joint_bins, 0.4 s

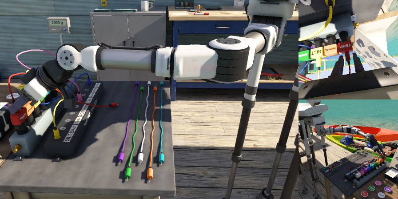R joints -43 90 90 72 -78 -38 -16, 1025 10 149, 74 -27 -61, 34 94 0, 28. Torso joints 627. Base. Camera 862 699 479, -26 -85 -46, -95 30 -1

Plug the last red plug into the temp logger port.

114 138 129 149 127 126 117 65 125 128 128 128
